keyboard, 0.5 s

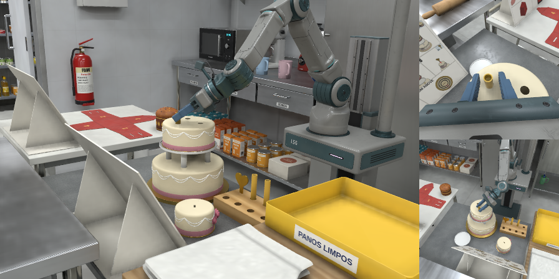R -88 308 1251, -79 60 13, 16 -1 99, 34. Base. Camera 557, 1 29 96, 100 -2 0

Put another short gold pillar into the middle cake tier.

> d38 r44 s14 k1 q3
